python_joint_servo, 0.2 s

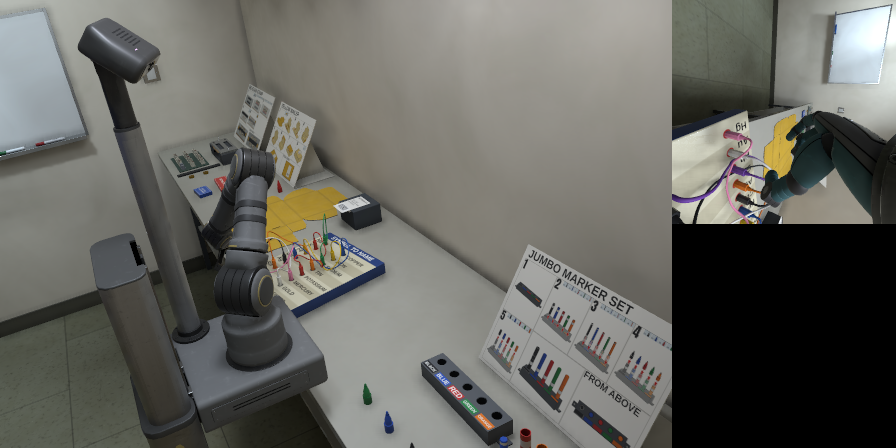R joints -45 36 46 120 46 -34 -110, 147 489 152, 60 25 -76, -39 92 0, 32, tips 13 9 94, 12 71 95, 5 36 63. Torso joints 586. Base. Camera -123 -1073 981, 32 84 -45, 90 -42 -14
arm.servo_j([-0.777, 0.634, 0.795, 2.089, 0.802, -0.591, -1.912])
arm.gripper.move(0.032)
arm.move_thumb(0.013, 0.009, 0.094)
arm.move_index(0.012, 0.071, 0.095)
arm.move_middle(0.005, 0.036, 0.063)
torso.move(0.586)
base.move(0.000, 0.000, 0.000)

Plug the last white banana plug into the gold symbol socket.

arm.servo_j([-0.778, 0.602, 0.863, 2.237, 0.871, -0.690, -1.769])
arm.gripper.move(0.047)
arm.move_thumb(0.013, -0.001, 0.103)
arm.move_index(0.013, 0.081, 0.104)
arm.move_middle(0.005, 0.037, 0.062)
